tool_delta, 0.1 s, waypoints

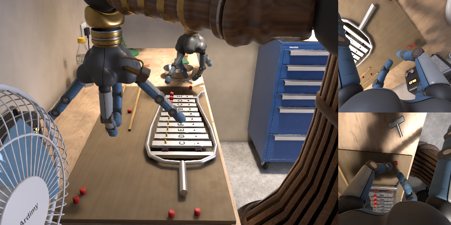R 91 426 1217, 0 100 0, 76 0 -65, 23, tips 0 -21 179, 146 0 158, 0 21 179, -146 0 157. L -120 320 589, 0 100 0, -2 0 -100, 23, tips 0 21 179, 146 0 157, 0 -21 179, -143 0 160. Base. Camera 499, 0 44 90, 100 0 0

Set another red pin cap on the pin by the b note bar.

R503504520500500500501t500500500i499500500m500500500r500500500 L500500500500500500501t500500500i501500500m500500500r497500498
